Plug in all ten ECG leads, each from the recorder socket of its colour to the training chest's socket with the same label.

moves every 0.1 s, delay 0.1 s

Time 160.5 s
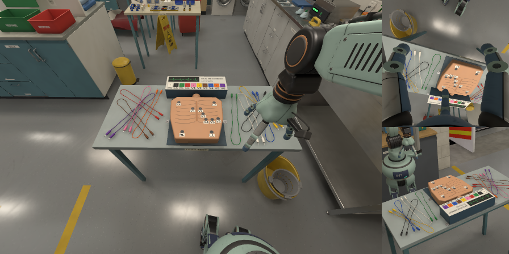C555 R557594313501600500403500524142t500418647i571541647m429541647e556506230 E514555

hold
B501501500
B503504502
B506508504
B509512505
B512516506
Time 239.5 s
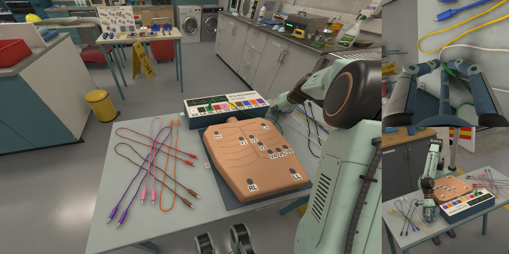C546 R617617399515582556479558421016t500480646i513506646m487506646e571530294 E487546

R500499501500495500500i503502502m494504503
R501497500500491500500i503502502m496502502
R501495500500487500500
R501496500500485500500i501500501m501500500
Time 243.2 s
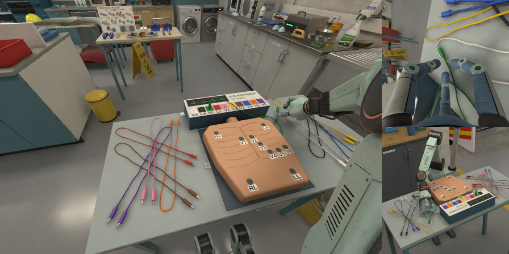C546 R616609385505571571495571429024t500480647i517510646m483510646e568521281 E487546

R497502523500510500500
R498505524500511500500
R499510520500510500500
R500515514501508500500
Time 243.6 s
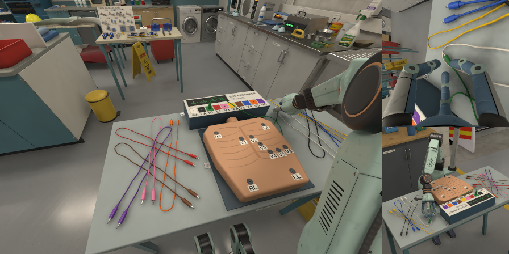C546 R616611394515571569485571431024t500480647i517510646m483510646e567523285 E487546

R500515508501505500500
R501512504500502500500
hold
R500503501i500501501
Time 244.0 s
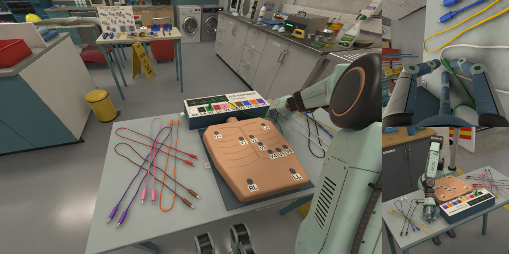C546 R616616397519570568480571432022t500480647i517508645m483508646e568527290 E487546

hold
Rm499502501
Ri494498501m506498501
Ri491497498m508497498
Ri493498498m507498498
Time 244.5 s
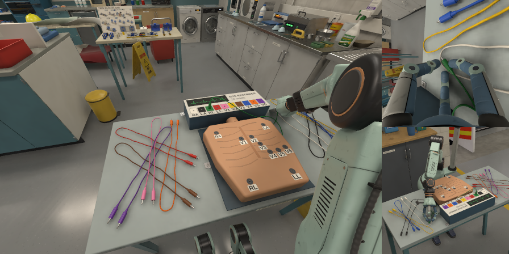C546 R616617398519570568480571432018t500480647i514506646m486507646e568527290 E487546

R500501500i497501499m503501499
Rm502502500
Rm501502501
Ri498502500
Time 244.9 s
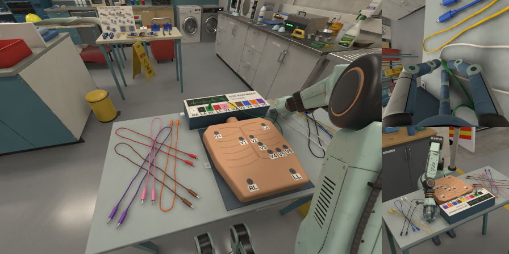C546 R616617398519571568480571432015t500480646i512505646m487506646e568527290 E487546

hold
Ri497501499
Ri495500499
Ri494499498
hold
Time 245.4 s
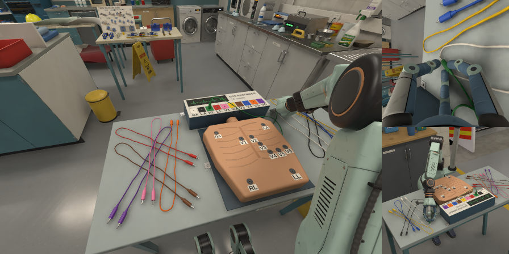C546 R616617397519571568480571432015t500480646i512506646m487506646e568527290 E487546

Ri494499498
R500500500
R500496500
R500492500m502502500
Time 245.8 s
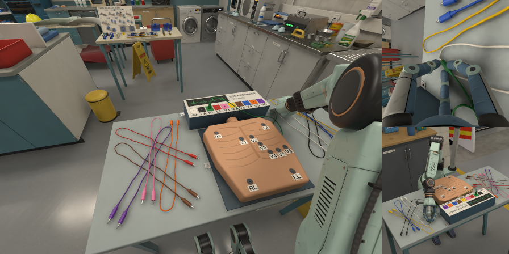C546 R616617397519571568480571432015t500480646i511505646m487506646e568527290 E487546

R500493500i496500499m505499499
Ri496500499m507497498
Ri495500499m508496497
hold
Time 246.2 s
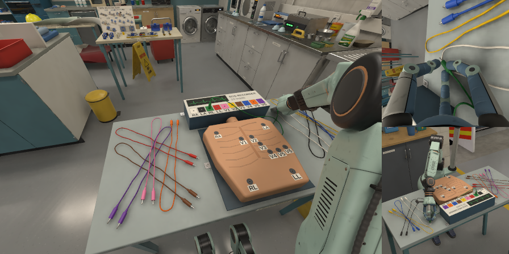C546 R616614397519571568480571432015t500480646i510505646m486507648e568526289 E487546

Ri497499500m503499499
Ri483492489m518492489
hold
Rm517493490
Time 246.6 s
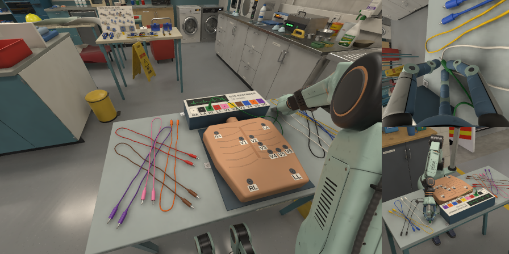C546 R616614397519571568480571432013t500480646i510504647m488505647e568526289 E487546

Ri485499492m515497493
Ri486500493m515499493
Ri486501493
hold
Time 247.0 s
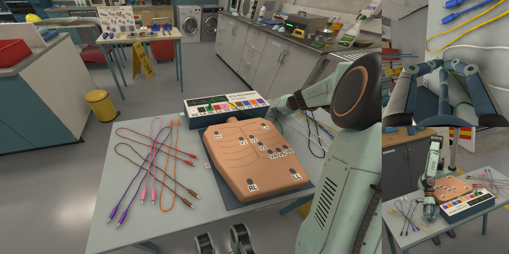C546 R616614397519571568480571432011t500480646i510500645m488502645e568526289 E487546

hold
hold
R500494501
R499488501
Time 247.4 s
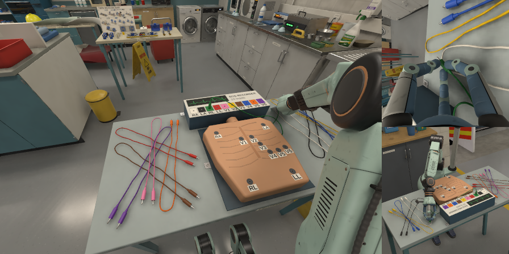C546 R616614397519571568480571432012t500480646i510501645m489502646e568526289 E487546

R499482500497497501500
R498478499494494501500
R497473496491491502500
R494468492489488502500
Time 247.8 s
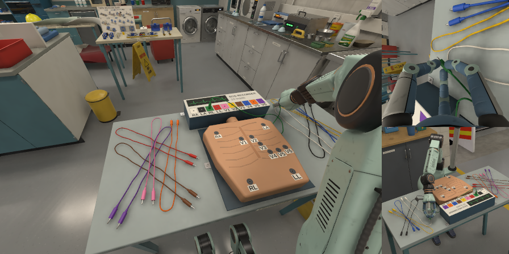C546 R615607397516574566483568428012t500480646i510501645m489502646e567525287 E487546

R491468488487487502500
R487470485487488502500
R484474482487488501500
R481479479487487500500
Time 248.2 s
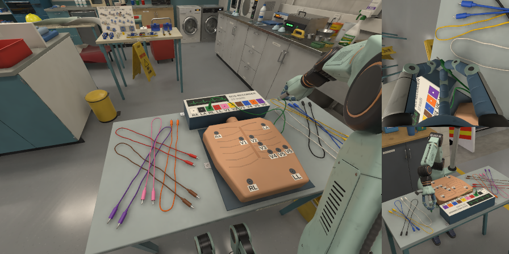C546 R611594392503585553495553415012t500480646i510501645m489502646e568523285 E487546

R479483477487487500500
R477486476486487500500
R476488476486487499500
R476490476487487498500
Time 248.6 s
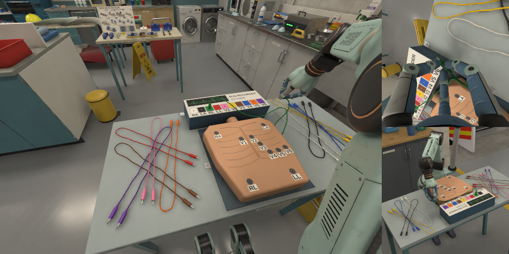C546 R603586381496593535512535407012t500480646i510501645m489502646e566521282 E487546

R475493475487487497500
R475495474487486497500
R475496474487487497500
R475497474487487496500
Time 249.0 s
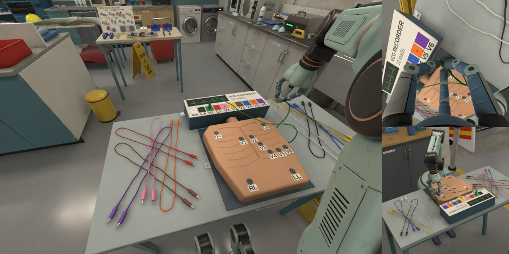C546 R592583370495599516531516406012t500480646i510501645m489502646e562519280 E487546

R474497474487487495500
R475498474488487495500
R476499474488487494500
R475500474488488494500
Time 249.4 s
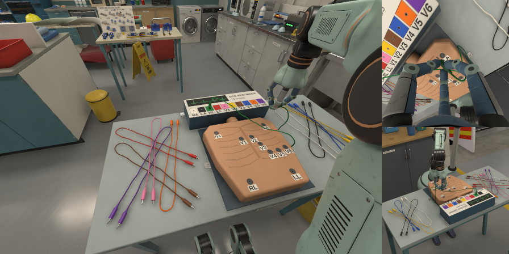C546 R582582358502600497549497413012t500480646i510501645m489502646e557517276 E487546

R474500473489488493500
R475500473489487492500
R475501473489487492500
R474502473490488492500
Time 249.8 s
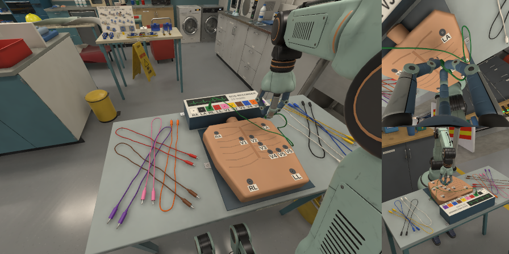C546 R571581346515597482563477425012t500480646i510501645m489502646e552515271 E487546

R474502473491488491500
R475502473491488491500
R475502473491488491500
R475503473491488490500
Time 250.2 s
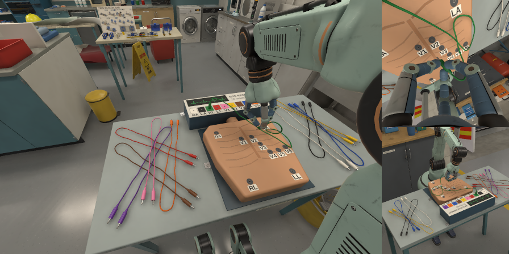C546 R561582334532591474571458443012t500480646i510501645m489502646e549513265 E487546

R475503472492488489500
R475504472493488489500
R474504472493488489500
R475504473493488489500
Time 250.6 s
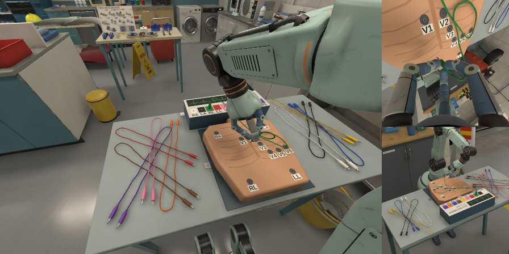C546 R551583321552581472571441462012t500480646i510501645m489502646e548512261 E487546

R478504475494489490500
R481503478496491492500
R485503483497494494500
R489502487498497496500
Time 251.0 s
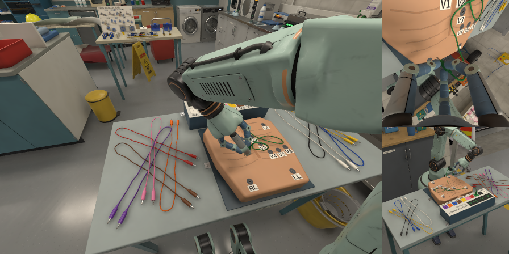C546 R541584311568570476566428478012t500480646i510501645m489502646e547511260 E487546

R492501491
R495501495
hold
R500500499
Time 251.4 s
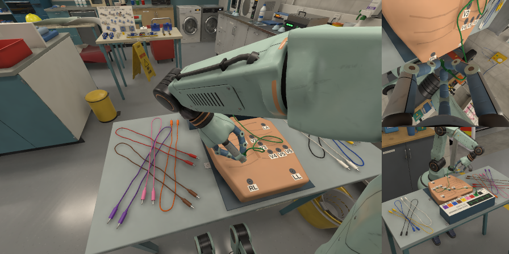C546 R538585307571567477564425481012t500480646i510501645m489502646e546512260 E487546

hold
R500500500
hold
hold
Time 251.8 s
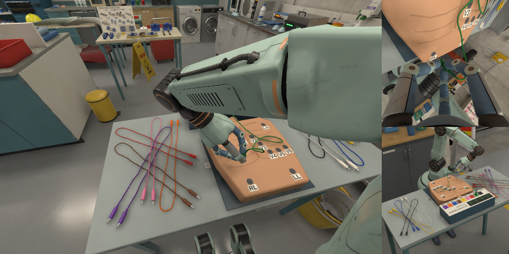C546 R538585306571567477564426481012t500480646i510501645m489502646e546512260 E487546

hold
R502505498
R504511495500499501500
R507515491
R509517488501500502500
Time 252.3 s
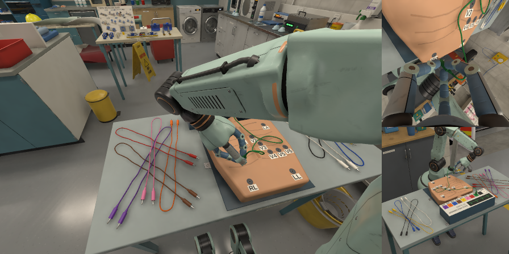C546 R538587306571567477564426481012t500480646i510501645m489502646e547511260 E487546

R509514488
R509508489
R507504492
R504501495
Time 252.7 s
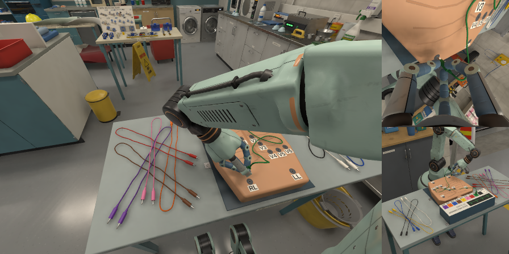C546 R542593301569568478566427481012t500480646i510501645m489502646e549510257 E487546

R502499498
hold
R500500500
hold
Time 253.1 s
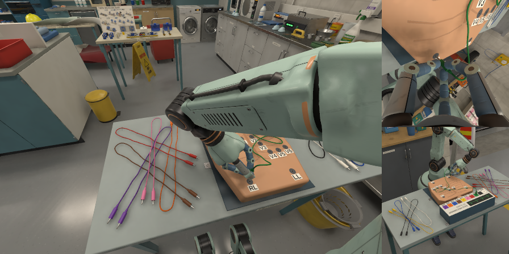C546 R543593299569568478566427481012t500480646i510501645m489502646e550510255 E487546

hold
R501502499499500499500
R501503499498500498500
R501504499
R501504499
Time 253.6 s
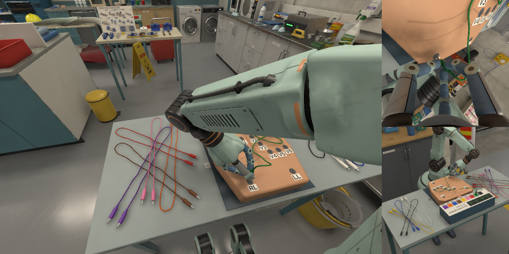C546 R544594299571567476565426482012t500480646i510501645m489502646e550510256 E487546

R502503498
R502502497
R502502497
R502502497
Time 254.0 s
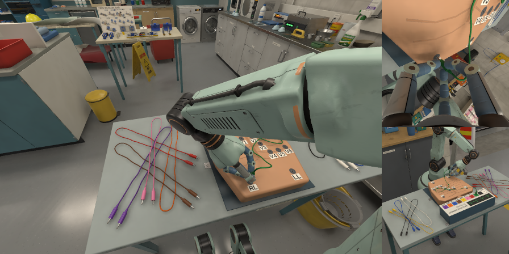C546 R544596298571567476564426482012t500480646i510501645m489502646e550510256 E487546

R502502498
R502503498
R501503499
R500503500
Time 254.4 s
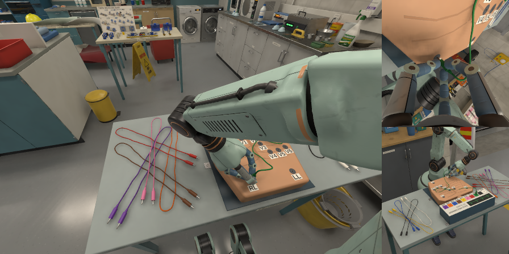C546 R545597297571567476564426482012t500480646i510501645m489502646e550510256 E487546

R499504501
R499505501
R499505501
R499505500
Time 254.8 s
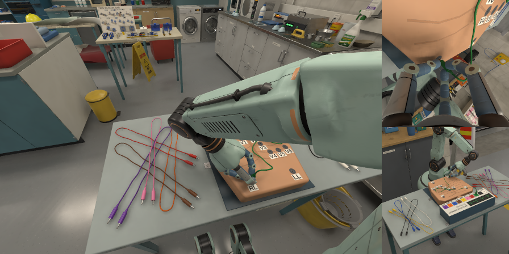C546 R545598297571567476564426482012t500480646i510502645m489504646e549510257 E487546

R500505500500500500500
hold
hold
Ri489498495m511497495
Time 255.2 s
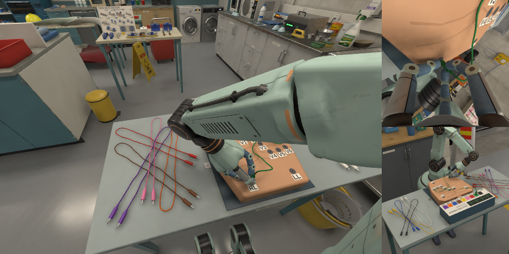C546 R545599297571567476564425482012t500480646i510503645m489505646e549511258 E487546

R501501500500500501500i496499498m504499498
R501500499502500505500t500499500i501501500m499500500
R502499499504500510500t500497500i502501500m498501500
R503497498505500513500t500501500
R503496498505500515500t500501500i501501500
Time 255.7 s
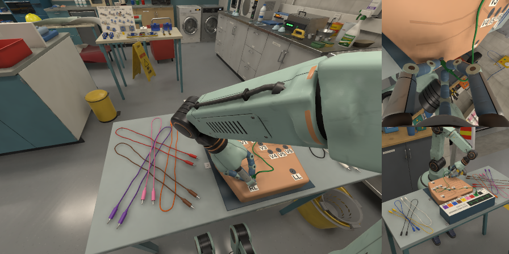C546 R545599297566572478570431480016t500479646i512504645m487506646e552510253 E487546

R503496498505500516500
R503496498505500516500
R503496498506501516500
R503496498506501515500
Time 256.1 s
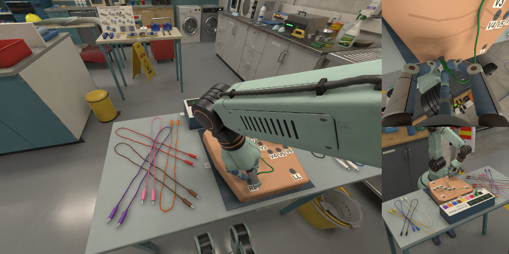C546 R546598297547587484583450476017t500480646i513504645m486506646e560508240 E487546

R503497498505500516500
R503497498505500516500
R503496499506501516500
R503496498506501515500
